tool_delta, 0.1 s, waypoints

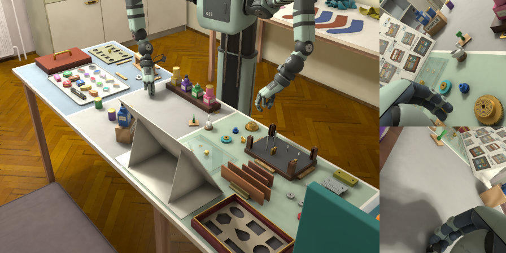R -178 929 1680, 0 100 -1, 12 -1 -99, 8, tips 12 29 105, 20 49 105, 5 50 105, -8 34 52. L 298 831 1379, 0 100 1, 94 -1 33, 25, tips 13 -20 104, 20 -59 106, 5 -58 105, -8 -34 55. Base. Camera 942, 0 56 83, 100 0 0

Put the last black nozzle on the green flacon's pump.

R500500490500500500492t501507498i499496499m500497499r500500498 L500501500500500501501t500500500i501500500m500500499r500500500 B500500500
